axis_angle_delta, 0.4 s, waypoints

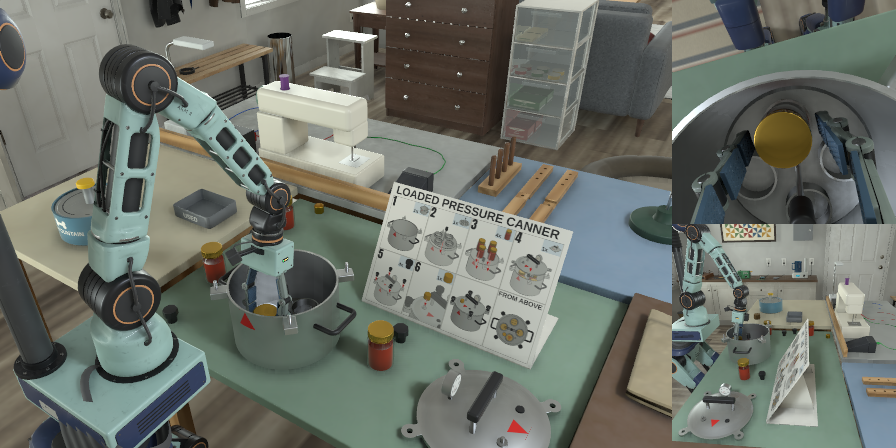R 296 -77 857, -17 0 -98, 0 100 0, 72. Base. Camera -410 -775 1692, 69 49 -53, 56 -83 -4

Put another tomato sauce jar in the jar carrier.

position: 1.5 -1.5 7.7; rotation: 0.00 -0.22 -0.97 7.3; gripper: 8.3
base: 0.0 0.0 0.0
